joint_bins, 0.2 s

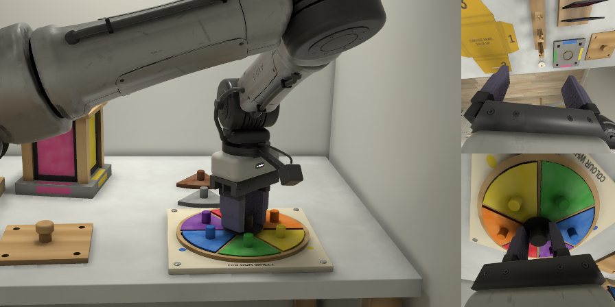R joints 41 117 -71 114 -81 58 152, 232 -624 38, 0 0 -100, -44 90 0, 38. L joints 123 7 -99 90 -57 85 48, 443 -68 288, 1 -2 -100, -52 -85 1, 94. Torso joints 285. Camera -666 -247 420, 89 -35 -28, -36 -93 3

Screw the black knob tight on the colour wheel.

135 127 124 128 126 131 43 102 128 128 128 128 128 128 128 255 128
